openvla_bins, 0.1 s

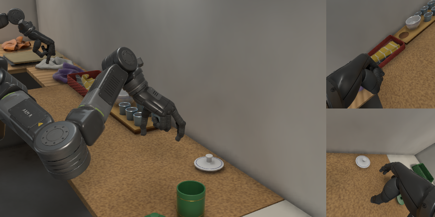R -5 67 1140, 1 92 40, 97 9 -23, 83, tips 15 -2 124, 24 96 126, 6 96 125, -10 40 66, -21 39 60. L -505 -207 1816, 4 96 26, -94 12 -32, 0, tips 21 -44 81, 17 -48 125, 6 -43 74, -10 -40 66, -22 -39 60. Base. Camera 602, 0 -94 -35

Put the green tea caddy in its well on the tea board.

133 134 114 128 129 129 220 128 128 128 128 128 128 128 128 128 128 128 128 128 128 128 128 128 128 128 128 128 0 128 128 128 128 128 128 128 128 128 128 128 128 128 128 128 128 128 128
